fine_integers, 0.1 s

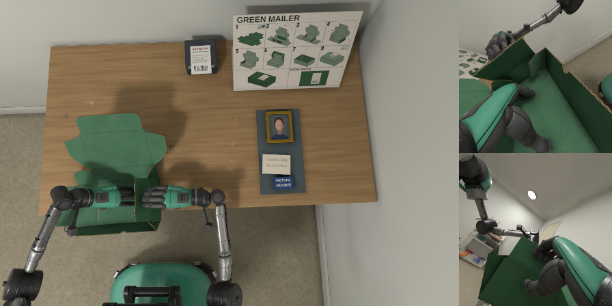R 540 -97 889, -3 86 -51, -1 51 86, 52, tips 15 13 124, 21 81 126, 4 80 126, -13 81 122, -27 83 109. L 540 41 816, -6 -4 -100, -11 99 -3, 96, tips 16 8 122, 21 -104 125, 4 -106 125, -13 -107 122, -28 -104 102. Base. Camera 526 -355 1928, 18 0 -98, 0 -100 0
54015,-9677,88858,400,-27138,-15370,5228,1470,1331,12405,2071,8095,12563,394,8022,12552,-1271,8071,12155,-2743,8274,10933,53997,4118,81593,1734,-30744,550,9600,1562,823,12229,2060,-10400,12478,388,-10632,12531,-1268,-10733,12163,-2810,-10443,10218,0,0,0

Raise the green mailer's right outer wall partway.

54148,-10894,88995,277,-27306,-15152,5272,1476,1326,12405,2071,8096,12463,368,8016,12474,-1270,8088,12157,-2757,8286,10932,53809,4170,80575,1645,-30572,146,9600,1636,813,12235,2056,-10502,12430,489,-10530,12545,-1282,-10742,12166,-2811,-10440,10220,-7,-1,0
